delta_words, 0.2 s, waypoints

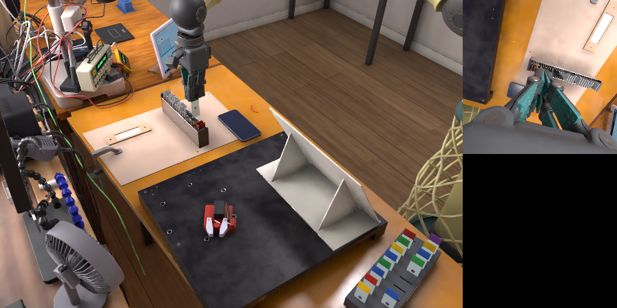R -103 650 975, 0 100 0, -58 0 81, 0. Base. Camera 824, 0 67 74, 100 1 0

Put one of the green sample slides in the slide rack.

R down 6 near 1 tipaway 0 close 1 B500500500
